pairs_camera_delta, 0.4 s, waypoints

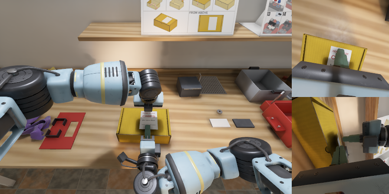R 7 130 534, 2 -61 79, 0 -79 -61, 0. L 10 53 594, 0 45 89, 100 2 -1, 0. Base. Head 0 46. Camera 571, 0 -70 -71

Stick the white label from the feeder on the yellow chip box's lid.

R: position x=+0 y=+3 z=+2 rotation rx=+0.3 ry=+0.2 rz=+0.2 grip=-1 | L: position x=+4 y=+8 z=+6 rotation rx=+0.1 ry=+0.2 rz=-0.1 grip=+1 | base forward=+0 left=+0 turn_left=+0.0
